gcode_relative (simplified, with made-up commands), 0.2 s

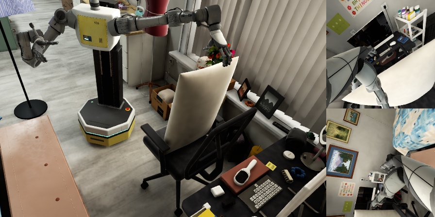R 588 -37 1175, 20 96 17, 92 -13 -36, 104, tips 9 -10 133, 25 112 135, 7 113 135, -11 113 131. L 468 860 1231, -2 -6 -100, -70 -72 6, 104, tips 6 38 116, 25 -139 116, 7 -139 116, -11 -140 112. Camera 1621 756 1774, -77 -9 -64, -19 98 10

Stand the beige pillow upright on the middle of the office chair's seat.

T1 G91 G1 X-1.1 Y-0.3 Z0.5
T2 G91 G1 X-19.7 Y-21.6 Z26.1 A2.8 B-2.6 C0.0 S103.7
T2 M100 (thumb) 0.1 1.9 -1.6
T2 M100 (index) 0.1 -2.2 -3.1
T2 M100 (middle) 0.0 -2.7 -3.0
T2 M100 (ring) 0.0 -2.1 -2.1
